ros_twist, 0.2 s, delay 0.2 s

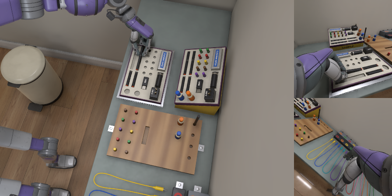R 362 -192 130, -10 0 -99, 99 0 -10, 96, tips 15 -12 123, 21 106 124, 4 106 125, -13 107 122. L 498 428 17, -5 -50 -86, -100 10 0, 0, tips 15 -35 124, 16 -55 126, 6 -45 62, -10 -43 56. Base. Camera 572 -119 914, -4 37 -93, 100 7 -2

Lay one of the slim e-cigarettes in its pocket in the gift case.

right_twist: {linear: {x: 0.000, y: 0.000, z: 0.000}, angular: {x: 0.00, y: 0.00, z: 0.00}}
right_gripper: {position: 0.096}
right_thumb: {thumb_x: 0.000, thumb_y: 0.000, thumb_z: 0.000}
right_index: {index_x: 0.000, index_y: 0.000, index_z: 0.000}
right_middle: {middle_x: 0.000, middle_y: 0.000, middle_z: 0.000}
right_ring: {ring_x: 0.000, ring_y: 0.000, ring_z: 0.000}
left_twist: {linear: {x: -0.003, y: -0.001, z: 0.003}, angular: {x: 0.00, y: 0.00, z: 0.00}}
left_gripper: {position: 0.005}
left_thumb: {thumb_x: -0.001, thumb_y: 0.009, thumb_z: 0.000}
left_index: {index_x: -0.001, index_y: -0.011, index_z: 0.001}
left_middle: {middle_x: 0.000, middle_y: 0.000, middle_z: 0.000}
left_ring: {ring_x: 0.000, ring_y: 0.000, ring_z: 0.000}
cmd_vel: {linear: {x: 0.000, y: 0.000}, angular: {z: 0.00}}
